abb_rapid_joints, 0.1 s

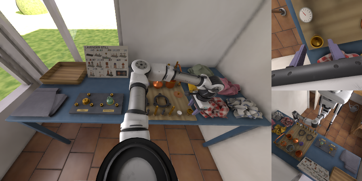R joints -4 100 97 104 -98 -81 -9, 580 -364 84, 0 0 -100, 100 1 0, 59. Torso joints 580. Base. Camera 249 2 611, 68 2 -74, 3 -100 0
MoveAbsJ [-4.5,99.9,96.9,104.2,-97.8,-81.0,-8.9], vmax, fine, tool0;
g_MoveTo 59.1;
Set_torso [580.4];
Set_base [0.0,0.0,0.0];

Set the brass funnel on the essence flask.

MoveAbsJ [-4.2,99.2,97.7,104.1,-96.9,-80.5,-9.0], vmax, fine, tool0;
Set_base [-0.1,-0.2,0.0];
